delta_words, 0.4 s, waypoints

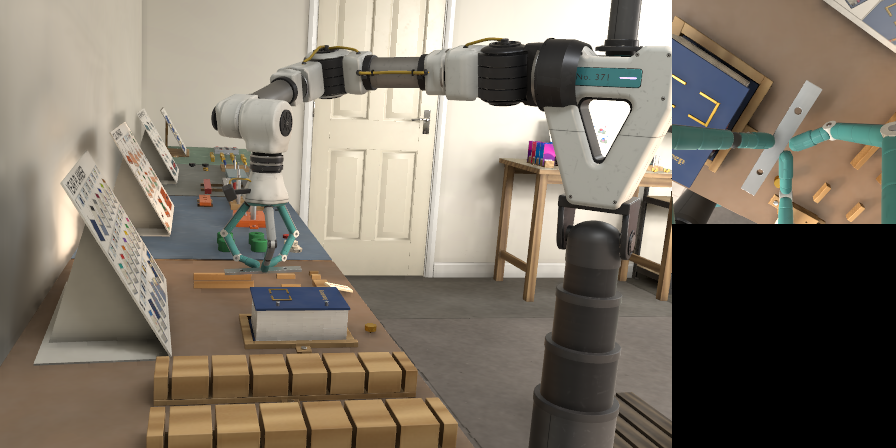R -115 366 1276, 0 100 0, -26 0 97, 14, tips 0 -17 167, 11 7 165, -7 7 167. Base. Camera 1222, 1 19 98, 100 -6 0

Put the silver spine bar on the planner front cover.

R right 53 up 16 near 103 ccw 2 close 14t500503498i500499499m501497499 B500500500
